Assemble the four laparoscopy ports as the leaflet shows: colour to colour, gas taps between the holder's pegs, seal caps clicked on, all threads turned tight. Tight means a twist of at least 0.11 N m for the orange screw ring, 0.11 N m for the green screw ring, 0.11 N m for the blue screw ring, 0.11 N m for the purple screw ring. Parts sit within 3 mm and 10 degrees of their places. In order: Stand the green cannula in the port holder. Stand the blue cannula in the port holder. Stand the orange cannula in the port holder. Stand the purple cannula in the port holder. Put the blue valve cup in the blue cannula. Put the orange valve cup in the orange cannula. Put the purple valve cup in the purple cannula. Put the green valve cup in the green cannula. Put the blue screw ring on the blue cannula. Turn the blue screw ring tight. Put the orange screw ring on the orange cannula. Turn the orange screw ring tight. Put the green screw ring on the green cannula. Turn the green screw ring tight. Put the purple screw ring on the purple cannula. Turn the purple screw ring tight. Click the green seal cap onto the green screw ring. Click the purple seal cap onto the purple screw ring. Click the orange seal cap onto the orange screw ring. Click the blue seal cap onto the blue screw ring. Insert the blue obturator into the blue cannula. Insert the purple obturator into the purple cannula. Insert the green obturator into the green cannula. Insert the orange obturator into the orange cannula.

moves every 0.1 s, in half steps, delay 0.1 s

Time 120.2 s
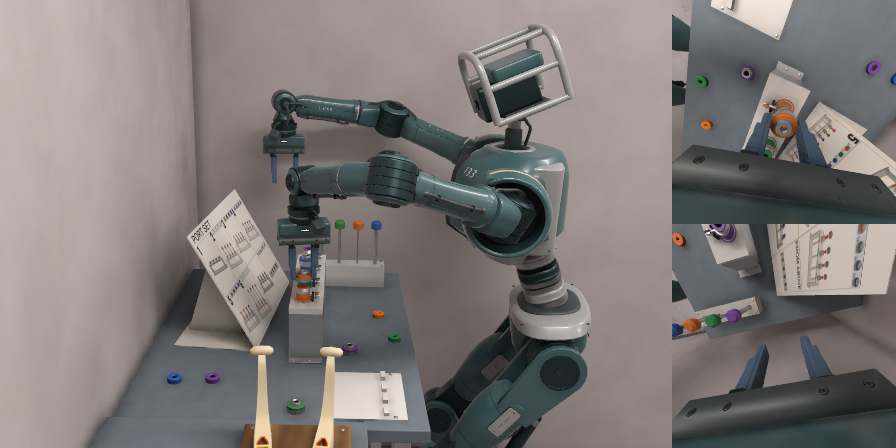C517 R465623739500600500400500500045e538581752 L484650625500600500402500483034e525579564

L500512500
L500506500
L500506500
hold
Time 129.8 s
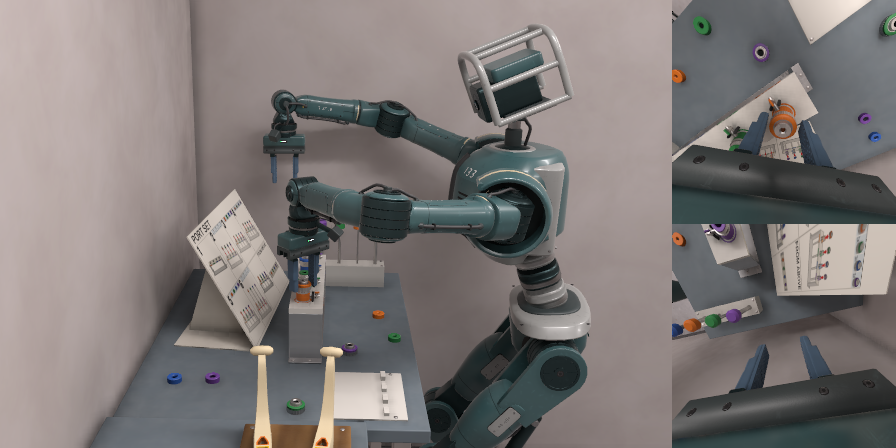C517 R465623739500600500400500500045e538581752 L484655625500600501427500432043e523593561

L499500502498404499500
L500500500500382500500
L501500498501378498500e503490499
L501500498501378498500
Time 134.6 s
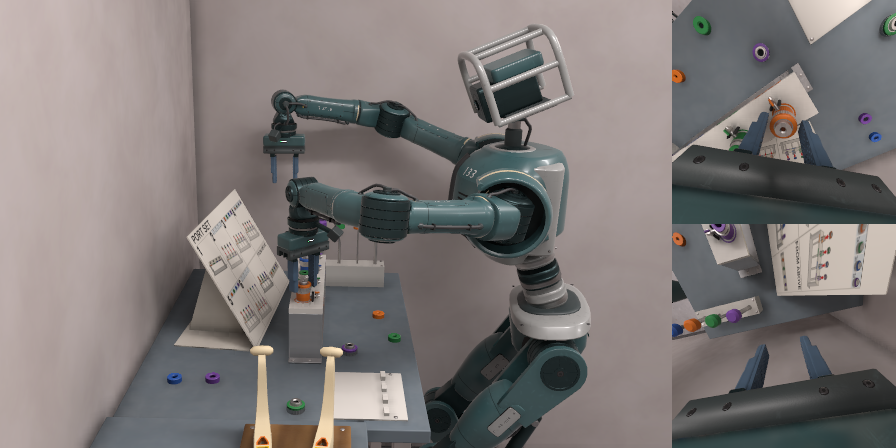C517 R465623739500600500400500500045e538581752 L484656625500600500427500432043e523594561

L500500500500452500500
L500500500500410500500
L500500500500392500500
L500500500501386498500e502488501
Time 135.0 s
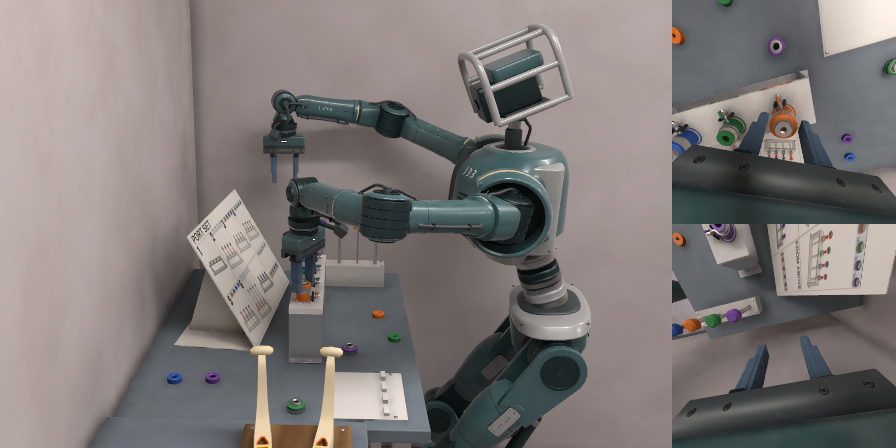C517 R465623739500600500400500500045e538581752 L484656625500600500462500408043e523594561

L500500500501384498500
L500498500499384497500
L500500500501386498500
L500500500501386498500
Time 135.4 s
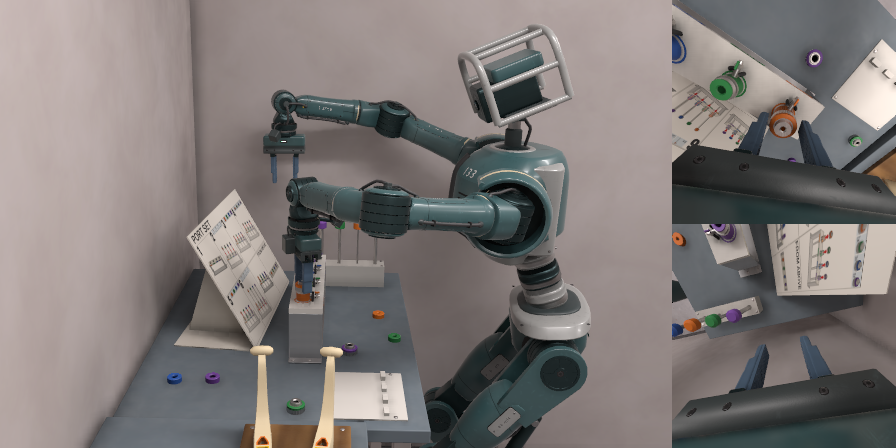C517 R465623739500600500400500500045e538581752 L484656625500600500543500410043e523592562

L500500500501386498500e502488501
L500500500500386500500
L500500500498386499500
L500500500501386498500
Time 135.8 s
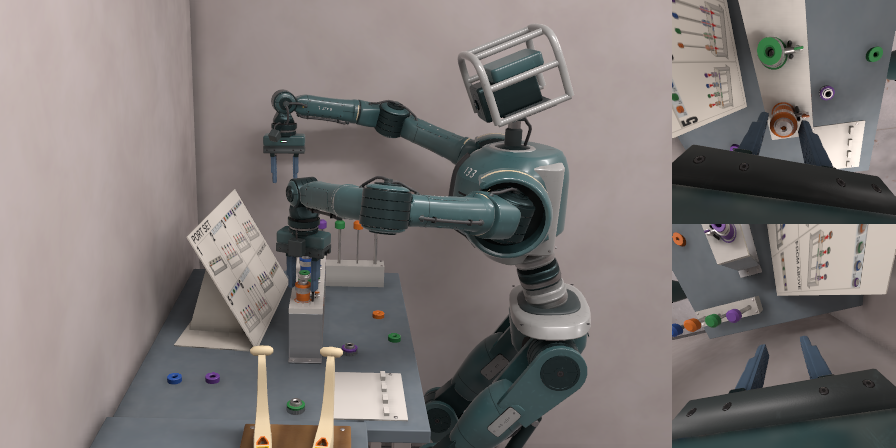C517 R465622739500600500400500500045e538581752 L484656625500600500596500472043e523590562

L500500500501384498500
L500500500501384498500
L500500500498386499500e500488504
L500500500498386499500
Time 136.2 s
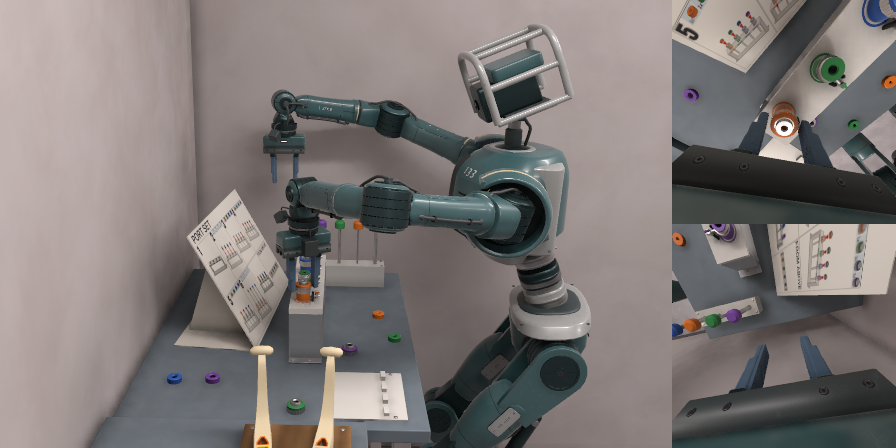C517 R465623739500600500400500500045e538581752 L484656625500600500585500553043e523590562

L500500500500386500500
L500500500501384498500e502490501
L500500500501384498500
L500500500500386500500
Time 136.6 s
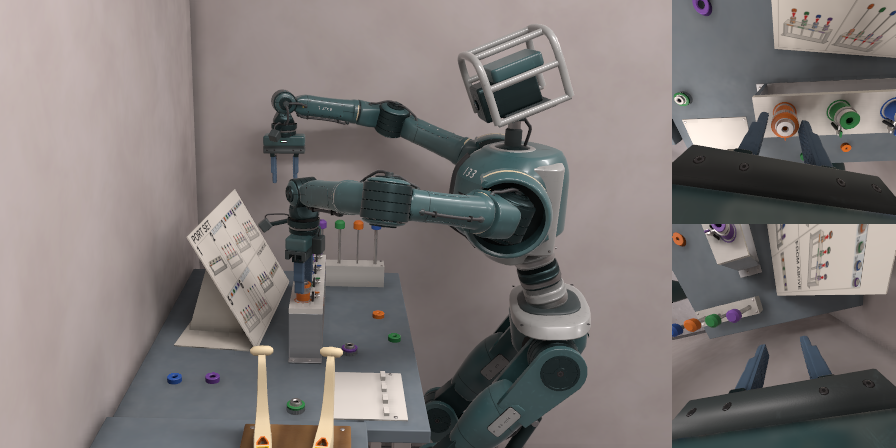C517 R465622739500600500400500500045e538581752 L484656625500600500517500599043e523587563

L500500500500386500500
L500500500501394498482e500488506
L500500500501432498500
L500500500500474500500
